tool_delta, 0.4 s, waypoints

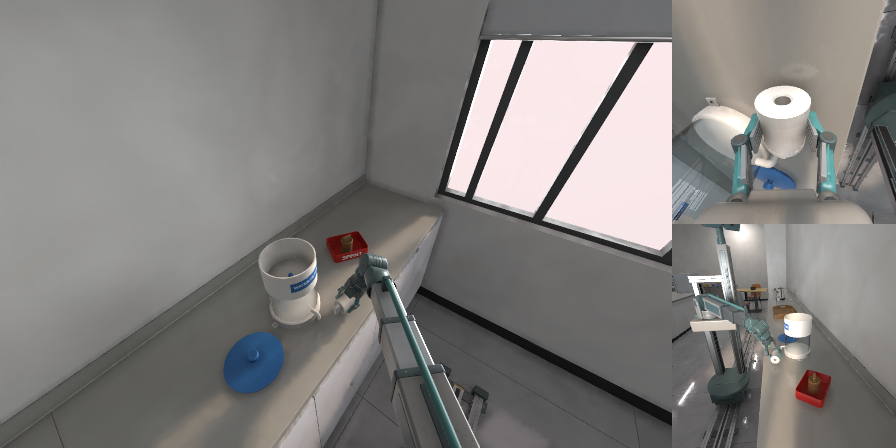R 34 792 553, -35 93 7, 67 30 -67, 52. Base. Camera 833, 0 61 79, 100 0 0

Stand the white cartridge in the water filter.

R520503495493489465494 B500500500
